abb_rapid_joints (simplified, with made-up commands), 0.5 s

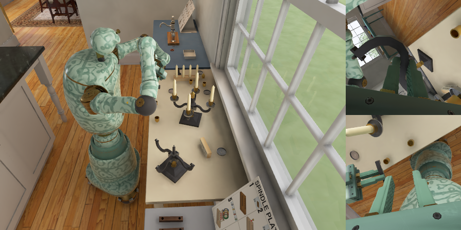R joints 115 30 -57 114 -117 138 62, 369 -91 365, 7 20 -98, -34 -92 -22, 31. L joints 98 53 -90 121 -50 55 -30, 364 40 228, -32 -85 -42, 70 9 -71, 12. Torso joints 271. Base. Camera 437 -1107 1023, 3 74 -68, 100 -4 0
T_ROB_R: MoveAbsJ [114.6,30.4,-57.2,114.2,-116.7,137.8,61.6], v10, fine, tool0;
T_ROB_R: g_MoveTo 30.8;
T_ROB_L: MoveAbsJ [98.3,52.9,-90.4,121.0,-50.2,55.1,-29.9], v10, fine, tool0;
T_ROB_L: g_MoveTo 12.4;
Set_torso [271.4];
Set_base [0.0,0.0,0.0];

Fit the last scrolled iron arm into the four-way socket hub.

T_ROB_R: MoveAbsJ [114.6,30.3,-57.1,114.1,-116.6,137.9,61.6], v10, fine, tool0;
T_ROB_L: MoveAbsJ [92.9,39.0,-83.2,118.9,-44.2,40.8,-32.6], v300, fine, tool0;
T_ROB_L: g_MoveTo 0.3;
